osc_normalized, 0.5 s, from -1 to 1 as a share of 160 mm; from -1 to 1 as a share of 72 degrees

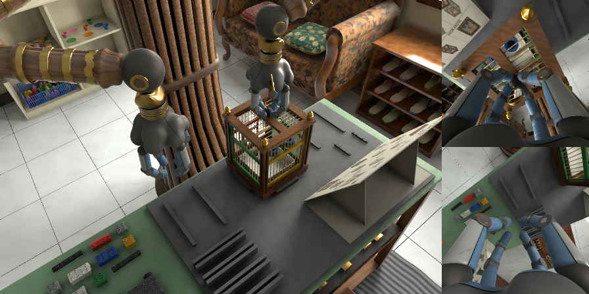R 521 -358 340, 0 0 -100, 97 26 0, 31, tips 0 -25 179, 24 0 179, 0 25 179, -25 0 178. L 479 3 294, 0 0 -100, 14 -99 0, 21, tips 0 21 178, 21 0 179, 0 -20 178, -20 0 178. Base. Camera 1054 -528 973, -58 35 -73, 58 81 -7

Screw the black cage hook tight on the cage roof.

[0.000, 0.000, 0.000, 0.000, 0.000, 0.000, 0.69, 0.000, 0.000, 0.000, 0.000, 0.000, 0.000, 0.000, 0.000, 0.000, 0.000, 0.000, 0.000, -0.001, 0.002, -0.001, 0.000, 0.000, 0.000, 0.67, 0.000, 0.118, 0.041, 0.162, -0.001, 0.064, 0.001, -0.156, 0.058, -0.155, 0.000, 0.057, 0.000, 0.000, 0.000]
